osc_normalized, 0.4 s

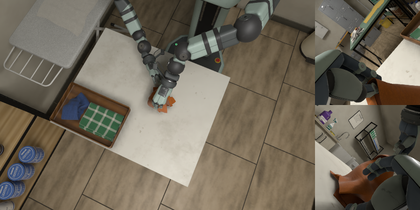R 524 -73 41, 49 52 -70, 53 46 71, 54, tips 12 7 104, 20 73 105, 6 73 105, -8 34 56. L 662 -32 152, 30 -2 -95, -95 5 -30, 0, tips 13 -31 105, 22 -40 105, 5 -41 107, -8 -36 47. Base. Camera 885 79 1065, -24 -11 -96, -41 91 -1

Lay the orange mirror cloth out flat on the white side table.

[0.004, 0.007, -0.001, 0.000, 0.000, 0.000, -0.34, 0.000, 0.000, 0.000, 0.000, 0.000, 0.000, 0.000, 0.000, 0.000, 0.000, 0.000, 0.000, 0.000, 0.000, 0.000, 0.000, 0.000, 0.000, 1.00, 0.000, 0.000, 0.000, 0.000, 0.000, 0.000, 0.000, 0.000, 0.000, 0.000, 0.000, 0.000, 0.000, 0.000, 0.000]
